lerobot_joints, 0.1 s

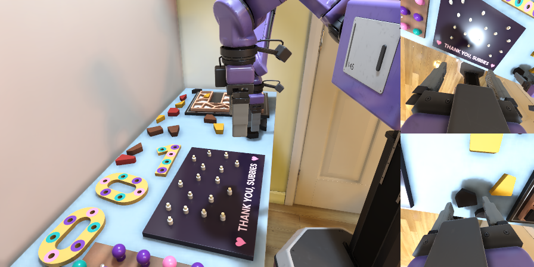R joints 136 18 22 127 -56 -36 67, 378 -170 50, 0 0 -100, 16 -99 0, 70. L joints 152 24 30 110 -19 -71 60, 461 167 233, 0 0 -100, 0 -100 0, 94. Torso joints 742. Base. Camera 505 656 473, 7 -87 -49, -100 -5 -6
{"right_j1.pos": 136.3, "right_j2.pos": 18.3, "right_j3.pos": 21.9, "right_j4.pos": 127.2, "right_j5.pos": -56.4, "right_j6.pos": -36.1, "right_j7.pos": 67.0, "right_grip.pos": 75, "left_j1.pos": 152.3, "left_j2.pos": 23.8, "left_j3.pos": 29.9, "left_j4.pos": 110.2, "left_j5.pos": -18.7, "left_j6.pos": -71.3, "left_j7.pos": 60.4, "left_grip.pos": 100, "t1.pos": 742.1, "forward.pos": 0.0, "left.pos": 0.0, "turn_left.pos": 0.0}

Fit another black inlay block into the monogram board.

{"right_j1.pos": 134.3, "right_j2.pos": 16.8, "right_j3.pos": 21.4, "right_j4.pos": 126.4, "right_j5.pos": -58.6, "right_j6.pos": -33.6, "right_j7.pos": 67.8, "right_grip.pos": 75, "left_j1.pos": 152.3, "left_j2.pos": 23.9, "left_j3.pos": 29.9, "left_j4.pos": 110.2, "left_j5.pos": -18.7, "left_j6.pos": -71.3, "left_j7.pos": 60.3, "left_grip.pos": 100, "t1.pos": 742.2, "forward.pos": 0.1, "left.pos": 0.0, "turn_left.pos": 0.0}
